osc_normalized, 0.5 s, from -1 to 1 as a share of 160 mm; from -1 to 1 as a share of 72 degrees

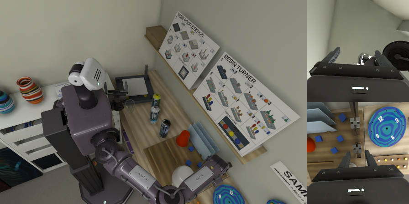R 549 -467 172, 26 0 -97, -1 -100 0, 46. L 229 183 429, 0 0 100, -95 32 0, 110. Base. Camera 50 -532 1174, 34 53 -78, 89 -44 9

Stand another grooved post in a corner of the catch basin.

[0.121, -0.002, -0.109, 0.000, 0.000, 0.000, 0.17, 0.001, 0.000, 0.000, 0.000, 0.000, 0.000, -1.00, 0.000, 0.000, 0.000]
